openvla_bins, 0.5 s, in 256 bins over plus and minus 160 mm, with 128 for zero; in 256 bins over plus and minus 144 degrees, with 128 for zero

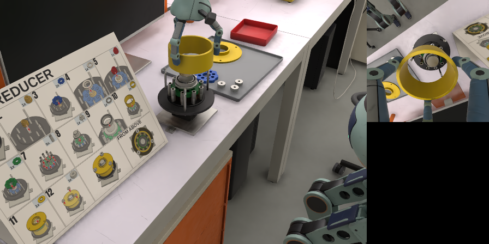R 17 -181 978, 0 79 62, -100 -3 4, 108, tips 0 -63 147, 54 30 147, -53 30 147. Base. Camera 657, 0 -79 -61

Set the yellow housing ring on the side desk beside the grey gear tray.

186 86 186 128 130 130 167 128 128 128 128 128 128 128 128 128 128 128 128
